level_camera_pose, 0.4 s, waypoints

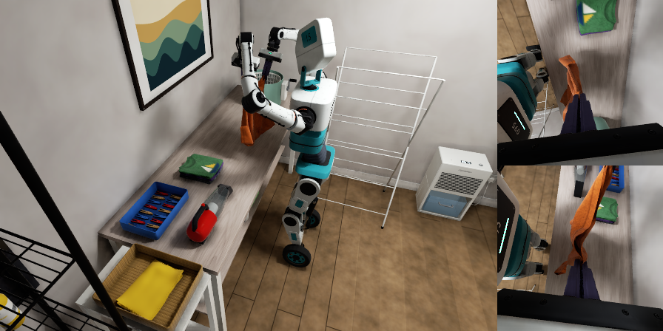R 84 686 1655, -27 91 -30, -91 -14 40, 3. L -22 631 1466, -3 95 30, -94 -13 31, 3. Base. Camera 1111, 0 62 78, 100 0 0
R521671664473591470409486540003 L495658617497595530406487531003 B500500500

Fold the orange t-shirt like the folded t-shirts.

R521663669474595484409481536000 L498657615490597524407483532000
